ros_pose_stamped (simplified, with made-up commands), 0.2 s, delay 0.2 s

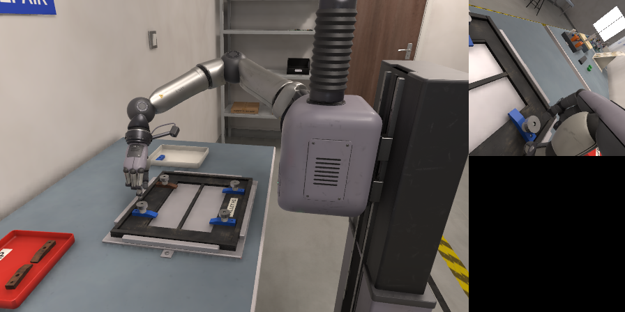R 459 -51 69, 0 0 -100, -15 99 0, 22, tips 12 15 104, 12 63 105, 5 37 61, -9 33 55. Base. Camera 124 589 458, 15 -91 -40, -99 -16 0
pose: {position: {x: 0.4586, y: -0.0512, z: 0.0695}, orientation: {x: -0.073, y: 0.997, z: 0.001, w: 0.002}}
gripper: {position: 0.0220}
thumb: {thumb_x: 0.0120, thumb_y: 0.0153, thumb_z: 0.1043}
index: {index_x: 0.0123, index_y: 0.0630, index_z: 0.1054}
middle: {middle_x: 0.0053, middle_y: 0.0368, middle_z: 0.0609}
ring: {ring_x: -0.0087, ring_y: 0.0334, ring_z: 0.0546}
base: {forward: 0.0000, left: 0.0000, turn_left: 0.000}

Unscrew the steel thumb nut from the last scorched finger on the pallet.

pose: {position: {x: 0.4583, y: -0.1491, z: 0.0738}, orientation: {x: 0.027, y: 1.000, z: 0.002, w: -0.002}}
gripper: {position: 0.0224}
thumb: {thumb_x: 0.0122, thumb_y: 0.0149, thumb_z: 0.1043}
index: {index_x: 0.0122, index_y: 0.0627, index_z: 0.1054}
middle: {middle_x: 0.0053, middle_y: 0.0362, middle_z: 0.0623}
ring: {ring_x: -0.0087, ring_y: 0.0334, ring_z: 0.0556}
